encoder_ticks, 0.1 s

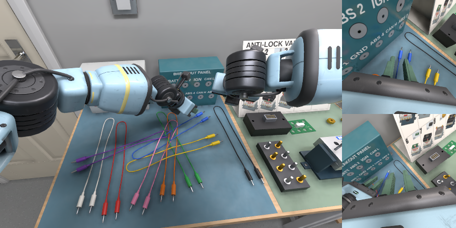R joints 134 34 -110 110 -123 81 101, 594 -187 190, 63 -23 -74, -35 -94 0, 23. L joints 119 3 -120 63 -79 22 7, 664 -85 62, 41 -54 -74, -80 -61 0, 23. Torso joints 407. Base. Head 0 46. Camera 194 0 514, 70 0 -72, 0 -100 0
3568,2437,797,3302,653,2972,3202,23,3403,2084,682,2770,1154,2302,2131,23,407,0,0,2048,2048,2569

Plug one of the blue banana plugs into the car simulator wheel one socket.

3562,2389,786,3288,677,3058,3337,23,3402,2083,678,2771,1150,2299,2135,23,407,0,0,2048,2048,2569
